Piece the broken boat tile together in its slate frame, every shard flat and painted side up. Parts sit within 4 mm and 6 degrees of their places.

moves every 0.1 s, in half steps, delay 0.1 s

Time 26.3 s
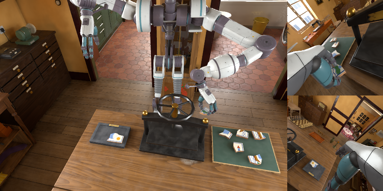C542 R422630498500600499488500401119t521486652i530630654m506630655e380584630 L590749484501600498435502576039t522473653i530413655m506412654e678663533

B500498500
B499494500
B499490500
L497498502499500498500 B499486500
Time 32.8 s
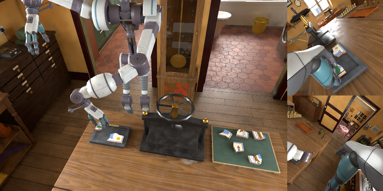C542 R341630516500600499488500401119t521486652i530630654m506630655e299584648 L409761470502600499406502535039t522473653i530413655m506412654e483676521

L508520498502498503500
L505520497502500508500
L505516497503500510500
L504512500503500510500t501492499i500505499m500502499
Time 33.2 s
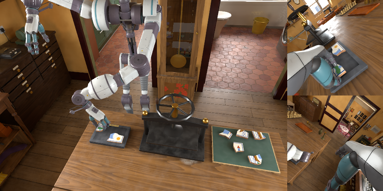C542 R341630516500600499488500401119t521486652i530630654m506630655e299584648 L409764470499600500406499534039t523473653i530413655m506413654e485678522

L502508499t500497500i500502500m500501500
Lt500501500i500499500m500499500
L500502500
Lt500501500i500499500m500499500
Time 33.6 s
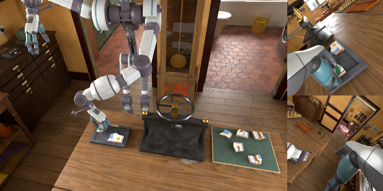C542 R341630516500600499488500401119t521486652i530630654m506630655e299584648 L410766469495600502406495534041t523474653i530412655m506412655e487680522

Li500499500m500499500
Lt500503500i500497500m500497500
Lt500504500i500496500m500497500
Lt500504500i500497500
